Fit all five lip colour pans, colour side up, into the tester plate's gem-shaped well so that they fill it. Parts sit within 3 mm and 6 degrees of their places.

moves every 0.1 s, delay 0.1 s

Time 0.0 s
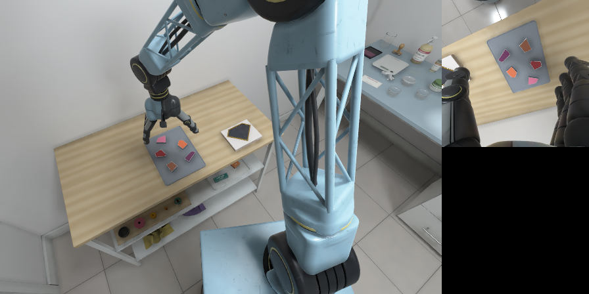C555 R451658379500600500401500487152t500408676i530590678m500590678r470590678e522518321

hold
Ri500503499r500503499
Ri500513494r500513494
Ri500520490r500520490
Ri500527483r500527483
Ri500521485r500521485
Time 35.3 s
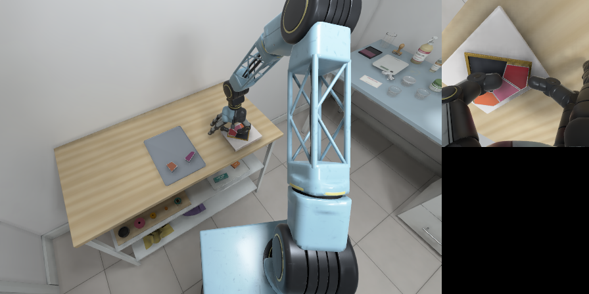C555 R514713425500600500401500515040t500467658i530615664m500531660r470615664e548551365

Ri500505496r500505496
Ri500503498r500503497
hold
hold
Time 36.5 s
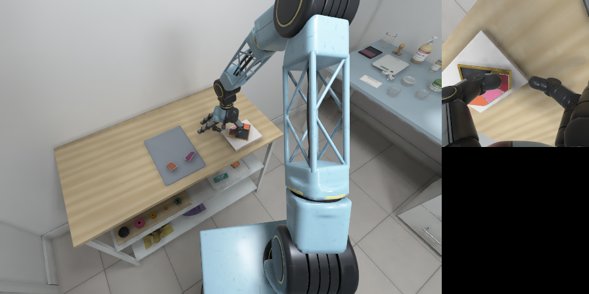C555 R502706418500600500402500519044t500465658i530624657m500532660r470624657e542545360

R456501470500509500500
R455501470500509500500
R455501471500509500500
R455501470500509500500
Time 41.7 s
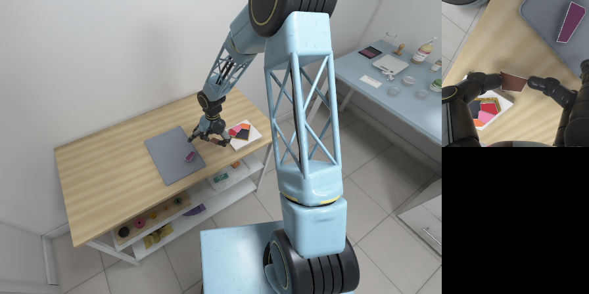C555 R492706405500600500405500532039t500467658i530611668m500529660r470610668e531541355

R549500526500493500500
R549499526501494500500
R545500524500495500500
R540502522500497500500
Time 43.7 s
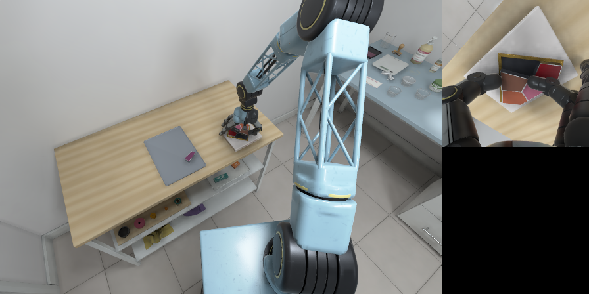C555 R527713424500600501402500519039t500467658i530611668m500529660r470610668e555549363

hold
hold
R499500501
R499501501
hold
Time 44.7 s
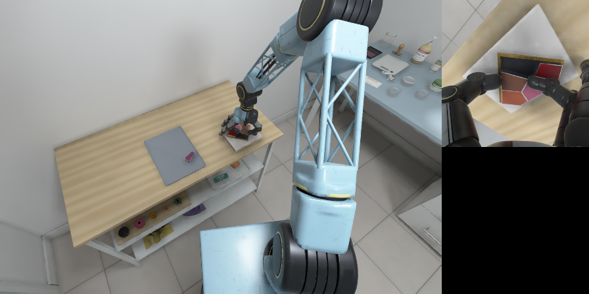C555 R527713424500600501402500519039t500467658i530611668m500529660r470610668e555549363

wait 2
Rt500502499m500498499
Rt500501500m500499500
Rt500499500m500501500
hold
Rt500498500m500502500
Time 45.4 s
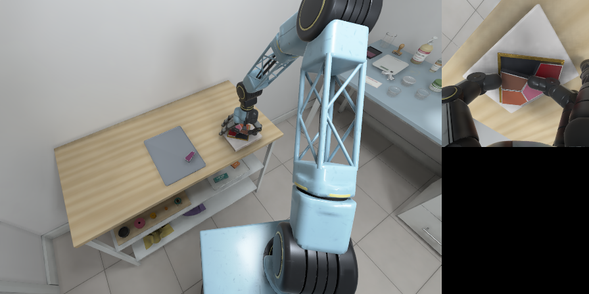C555 R527713424500600501402500519040t500467658i530611668m500530660r470610668e555549363

Rt500498500i500506496m500503500r500506496
Ri500510493r500510493
Ri500510492r500511492
Ri500507494r500507494
hold
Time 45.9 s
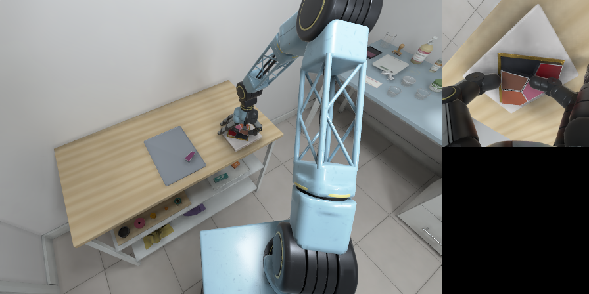C555 R527713424500600501402500519045t500465658i530620662m500533660r470620661e555549363

Rr500502498
Rr500505496
Rr500505496
hold
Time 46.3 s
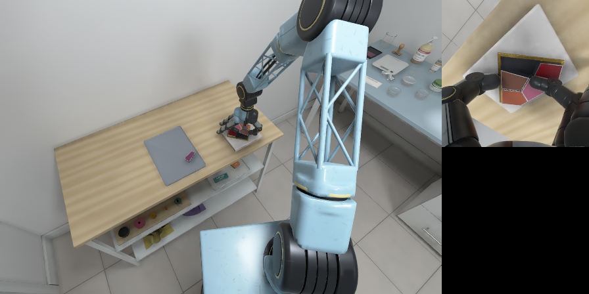C555 R527713424500600501402500519045t500465658i530623658m500533660r470621661e555549363

R499495500r500500499
R498487499
R490484495500501500500r500503497
R477486488500502500500i500501499r500503498
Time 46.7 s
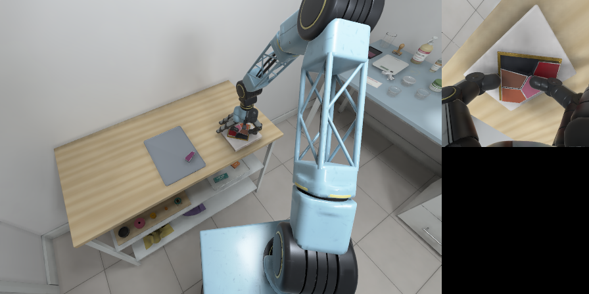C555 R527711424500600501402500519045t500465658i530623658m500533660r470620661e555548362

R464491483500503500500t500501500i500502499m500496500r500505495
R457496480499505500500t500505500m500495500
R455500479499507500500t500508500m500495500
R455501479500509500500t500506500m500495500
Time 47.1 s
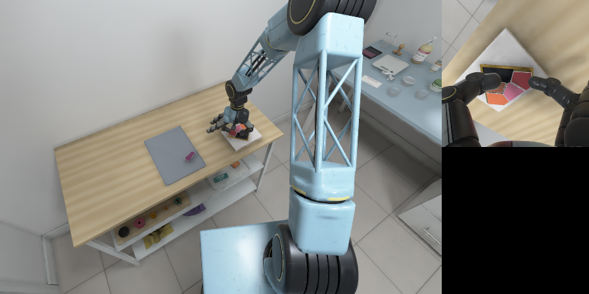C555 R513707417500600501403499524041t500466658i530625657m500530660r470623658e546543359

R455501478500509499500t500504500m500495500
R454501477500509500500t500503500m500495500
R454501478500508500500m500497500e469499493
R455500479500508500500t500499499e469500493
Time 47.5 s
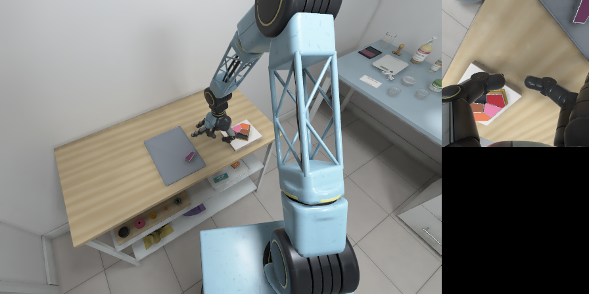C555 R493707408500600501407500537029t500472658i530623658m500524660r470624657e530541355

R455500479499508500500t500501499i500499500m500496499r500498502
R454501478499508500500i500502498m500500499r500501500
R457503479500507500500t500501500m500499500
R463504482500504500500t500502500i500503497m500502500
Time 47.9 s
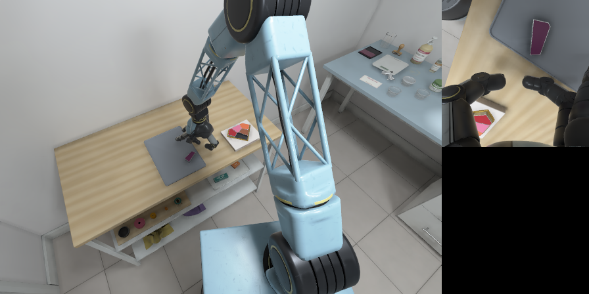C555 R474708398501600500412501548025t500473658i530620661m500521660r470624657e516542352

R473506487500502501500i500505496
R485509493
R495508497
R499504499500500500500i500503497
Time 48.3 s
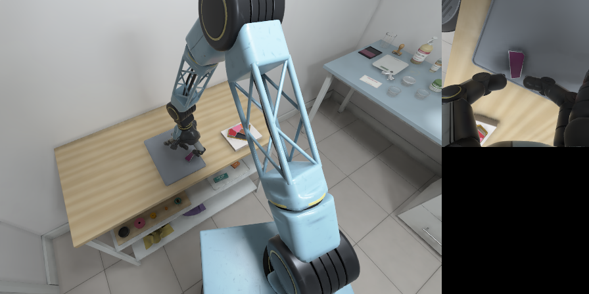C555 R462710392500600500415500552025t500474658i530622659m500523660r470625656e507543350

hold
R500500500
Ri500503497
R500502500
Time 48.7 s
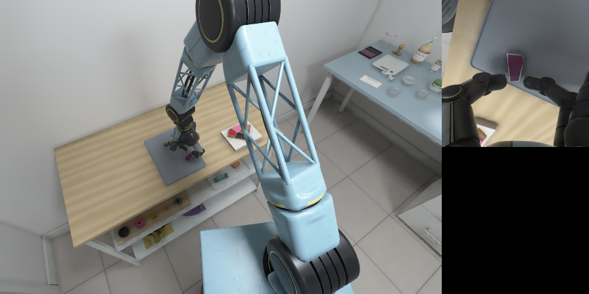C555 R461711392500600500415500552025t500475658i530622659m500523660r470625656e506544350

R500506500
R500511500
R500514500500500501500
R500512500
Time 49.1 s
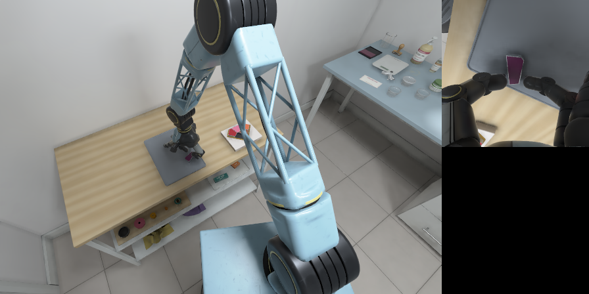C555 R461715392500600500415500552025t500475658i530622659m500523660r470625656e505546351

R501509500
R500505500
hold
R500500500
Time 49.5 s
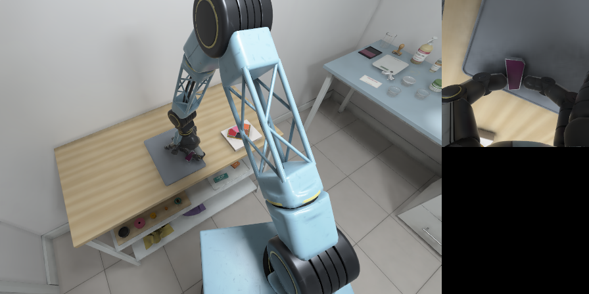C555 R461718392499600500415500552025t500475658i530622659m500523660r470625657e504549354

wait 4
Rt500502500i500502498m500499500
Rt500505500m500495500
hold
Rt500504500i500503497m500495500
Rt500499500m500499500
R500501500t500500499i500501499m500497499r500497502
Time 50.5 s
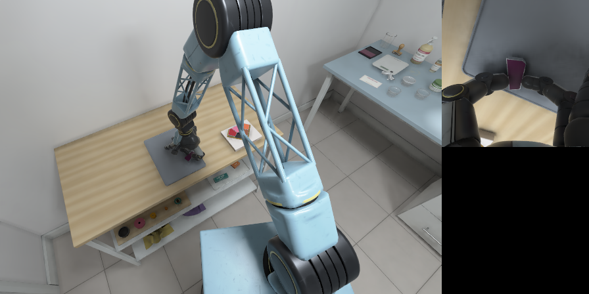C555 R461718392499600500415499552019t500478658i530621660m500520660r470625657e504549354

R500500500i500499501m500497498r500495504
R500491500t500502499i500498502r500493506
R502482500i500498501m500497499r500493506
R509475503500502500500i500498501r500492506
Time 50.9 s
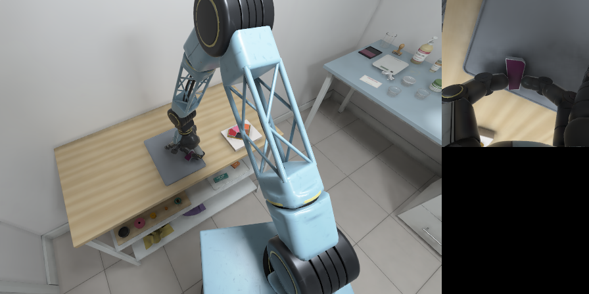C555 R461716392499600500415499552019t500477658i530619662m500519660r470619661e504548353

R517474507500506500500i500498501r500495504
R525481511500511500500i500494504r500496502
R531490513500517500500
R536497515500523500500r500498501
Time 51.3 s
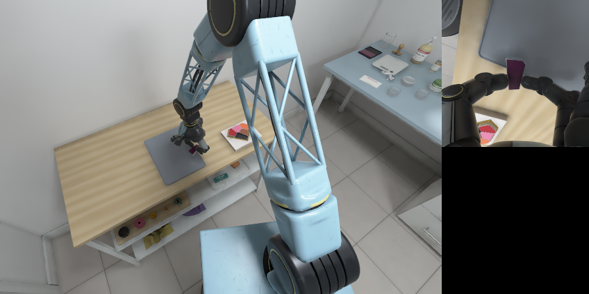C555 R469707396499600501422499562018t500477658i530614665m500519660r470612667e511541349

R541499516499528499500
R544500518499531499500
R545500519500533500500
R546500519500534500500
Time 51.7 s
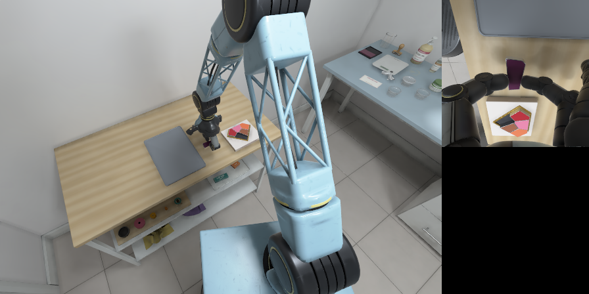C555 R487706403500600500455500589018t500477658i530611667m500519660r470611667e517539350

R546500518500533499500
R545500518500532499500
R543500517500530500500
R539500516500526500500
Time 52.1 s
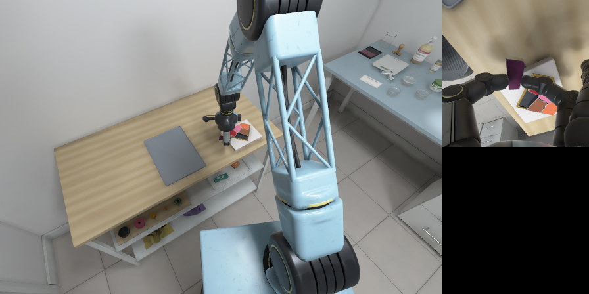C555 R507706411500600500503500600018t500477658i530611667m500519660r470611667e522539352

R535500515501521499500
R531501514501515499500
R530502512500510500500
R523505508500505500500
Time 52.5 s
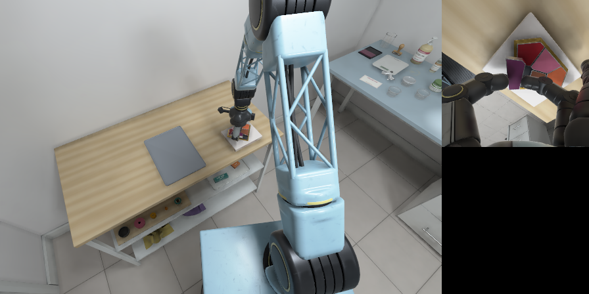C555 R522707418500600500531500595018t500477658i530611667m500519660r470611667e527541354

R513507505
R504505502
hold
hold
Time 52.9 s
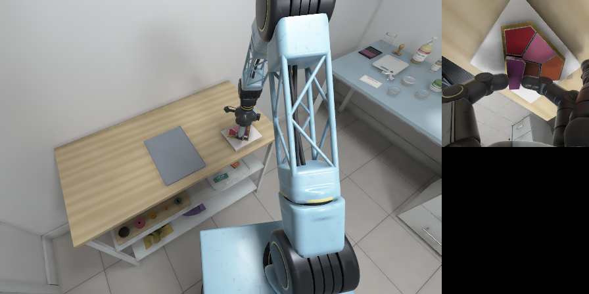C555 R527709420500600500534500594018t500477658i530611667m500519660r470611667e531543357

R500499500500501500500
hold
R500500500
R500503498500499500500
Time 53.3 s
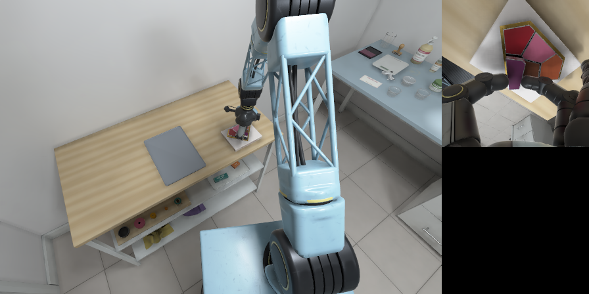C555 R527709420500600500535500594018t500477658i530611667m500519660r470611667e531543357

R500506497
R500508498
R500508499
R500505499
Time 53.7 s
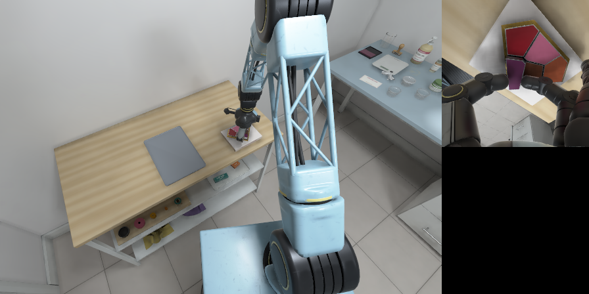C555 R526712419500600500534500594018t500477658i530611667m500519660r470611667e530544358

R500502500
hold
hold
hold
hold
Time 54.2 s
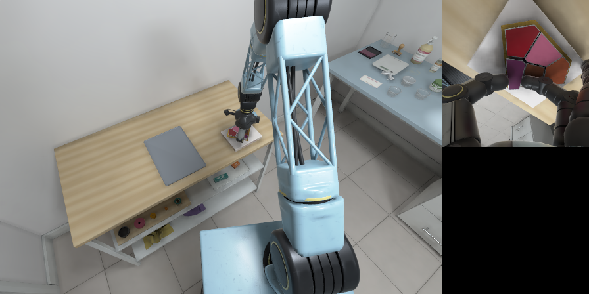C555 R526713419500600500534500594018t500477658i530611667m500519660r470611667e530545359

R500499501
R499500501500499500500
R500500501
R500501501
R500502500
